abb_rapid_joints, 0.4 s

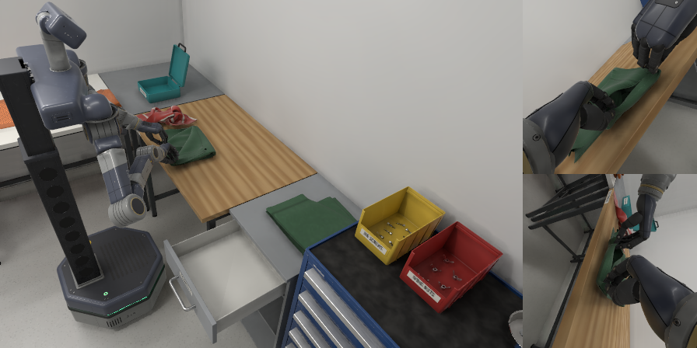R joints 91 51 -134 129 17 -35 -26, 359 -90 844, 60 -3 -80, 19 97 11, 0, tips 16 49 120, 22 60 127, 5 49 122, -13 50 122, -28 52 109. L joints 74 53 -135 127 -18 -48 66, 372 61 845, 33 -18 -93, -82 44 -37, 0, tips 17 -49 120, 23 -58 126, 4 -53 124, -13 -50 122, -28 -51 110. Torso joints 554. Base. Camera -91 -1339 1857, 48 61 -63, 82 -56 8
T_ROB_R: MoveAbsJ [91.1,51.0,-134.3,129.2,17.2,-35.1,-25.6], vmax, fine, tool0;
T_ROB_R: g_MoveTo 0.0;
T_ROB_R: Set_thumb [15.5,49.2,120.0];
T_ROB_R: Set_index [21.8,59.5,126.5];
T_ROB_R: Set_middle [5.0,48.6,121.6];
T_ROB_R: Set_ring [-12.5,49.6,121.8];
T_ROB_R: Set_little [-27.9,51.6,109.4];
T_ROB_L: MoveAbsJ [73.8,52.5,-135.2,127.2,-17.5,-48.5,66.0], vmax, fine, tool0;
T_ROB_L: g_MoveTo 0.0;
T_ROB_L: Set_thumb [16.6,-49.0,120.5];
T_ROB_L: Set_index [23.5,-58.3,126.3];
T_ROB_L: Set_middle [4.3,-53.3,124.3];
T_ROB_L: Set_ring [-12.5,-49.7,122.1];
T_ROB_L: Set_little [-27.9,-51.3,109.6];
Set_torso [553.8];
Set_base [0.0,0.0,0.0];

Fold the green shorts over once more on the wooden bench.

T_ROB_R: MoveAbsJ [91.1,51.2,-134.4,128.4,17.3,-34.3,-25.7], vmax, fine, tool0;
T_ROB_R: Set_thumb [20.5,76.0,103.0];
T_ROB_R: Set_index [19.3,32.3,114.2];
T_ROB_R: Set_middle [4.7,45.6,119.9];
T_ROB_R: Set_ring [-12.5,49.9,121.8];
T_ROB_R: Set_little [-27.7,52.0,109.4];
T_ROB_L: MoveAbsJ [74.2,52.3,-135.7,126.2,-18.1,-47.4,66.3], vmax, fine, tool0;
T_ROB_L: Set_thumb [20.5,-76.6,103.1];
T_ROB_L: Set_index [19.0,-34.0,114.7];
T_ROB_L: Set_middle [4.7,-44.8,120.0];
T_ROB_L: Set_ring [-12.5,-49.6,122.1];
T_ROB_L: Set_little [-27.8,-51.7,109.6];
Set_base [0.2,0.0,0.0];
